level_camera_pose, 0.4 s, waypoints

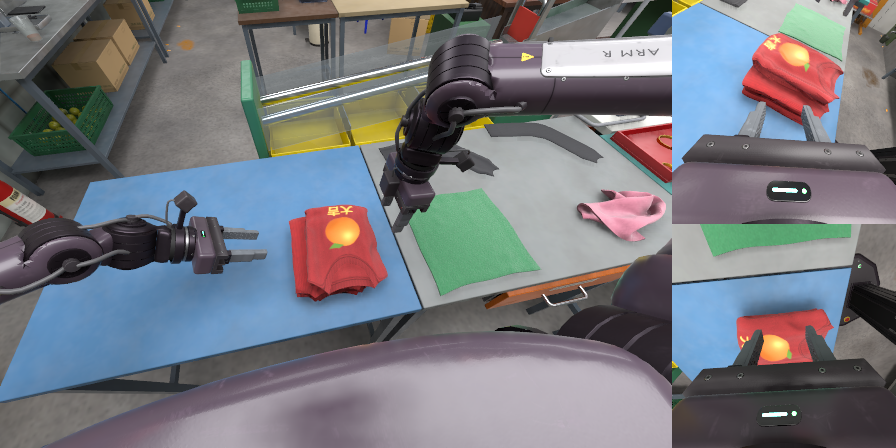R 119 435 317, -10 99 -2, 21 0 -98, 60. L -168 472 264, 76 57 31, 48 -17 -86, 50. Base. Camera 612, 0 83 56, 100 0 0
R530609329490599498521500402060 L458618316576557531548483414050 B500500500

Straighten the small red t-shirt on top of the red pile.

L466615319553578534577472443050
